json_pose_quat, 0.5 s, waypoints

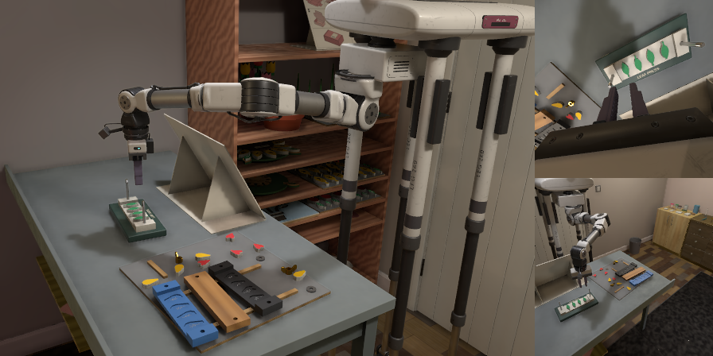R 816 -210 163, 0 0 -100, -21 -98 0, 21. Base. Camera 1135 1133 677, -45 -82 -35, -88 47 3
{"arm": {"position": [0.816, -0.210, 0.163], "rotation": [0.000, 0.994, -0.107, 0.001], "gripper": 0.021}, "base": [0.000, 0.000, 0.000]}

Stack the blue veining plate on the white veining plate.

{"arm": {"position": [0.821, -0.141, 0.204], "rotation": [-0.001, 0.974, -0.228, 0.000]}}
